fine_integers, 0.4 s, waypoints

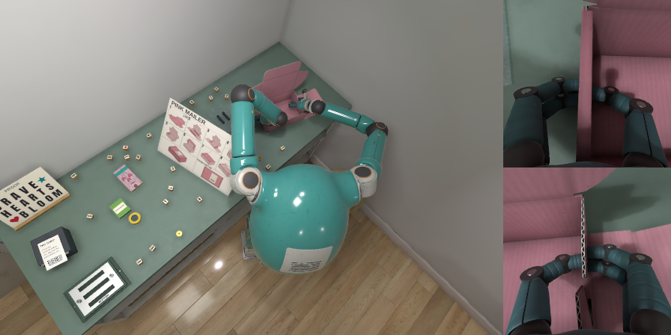R 665 -105 820, 65 24 -72, 35 -94 0, 0, tips 0 -9 129, 12 6 130, -12 5 131. L 561 98 815, 55 24 -80, 38 -93 -2, 4, tips 0 9 129, 12 -13 129, -12 -12 129. Base. Camera -312 359 2133, 40 -14 -91, -5 -99 12
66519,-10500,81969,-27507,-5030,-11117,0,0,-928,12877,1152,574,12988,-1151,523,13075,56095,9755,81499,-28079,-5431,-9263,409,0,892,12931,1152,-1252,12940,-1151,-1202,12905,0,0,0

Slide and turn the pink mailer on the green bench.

63726,-9658,81362,-27950,-3722,-11345,0,0,594,11722,1151,-937,12073,-1151,-838,12087,55791,12173,80991,-28508,-3968,-9551,0,0,-716,11678,1152,-106,12286,-1152,-141,12350,-14,7,3
